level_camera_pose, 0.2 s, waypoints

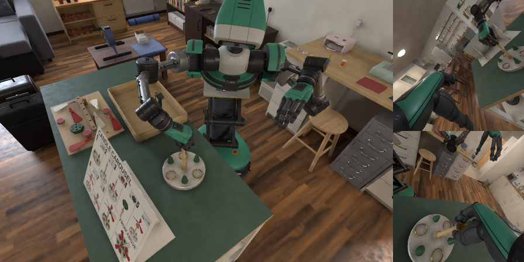R -37 646 506, 0 100 -1, 100 0 -4, 6, tips 15 35 125, 24 56 126, 6 56 125, -10 40 64, -22 39 58. L 330 525 537, -9 90 -42, 70 35 62, 96, tips 15 12 123, 21 -106 124, 4 -106 125, -13 -107 122, -28 -104 102. Base. Camera 834, 2 74 67, 100 -2 0
R491661376500600499600500496006t500500500i500500500m500500500r500500500l500500500 L583631384491590458570535562096t500500500i500500500m500500500r500500500l500500500 B500500500

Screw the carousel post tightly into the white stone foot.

R491661376499600499596500471000t502519493i498492497m499492496r500500497l501500498
